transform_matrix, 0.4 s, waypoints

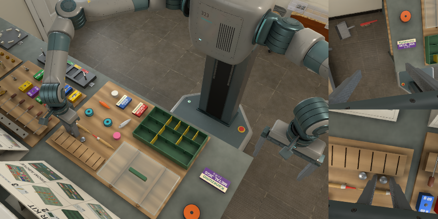R 705 -331 24, 0 0 -100, 1 -100 0, 36. L 494 421 259, 0 0 -100, 0 -100 0, 128. Base. Camera 975 352 1053, -46 -34 -82, -57 82 -1
right matrix: 1.000 0.012 0.000 0.705 0.012 -1.000 -0.002 -0.331 0.000 0.002 -1.000 0.024; gripper: 0.036
left matrix: 1.000 0.000 -0.002 0.494 0.000 -1.000 0.000 0.421 -0.002 0.000 -1.000 0.259; gripper: 0.128
base: 0.000 0.000 0.000

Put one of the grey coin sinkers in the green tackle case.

right matrix: 1.000 0.017 -0.001 0.705 0.017 -1.000 -0.002 -0.331 -0.001 0.002 -1.000 0.022; gripper: 0.020
left matrix: 1.000 0.000 -0.001 0.493 0.000 -1.000 0.000 0.422 -0.001 0.000 -1.000 0.258
base: 0.000 0.000 0.001
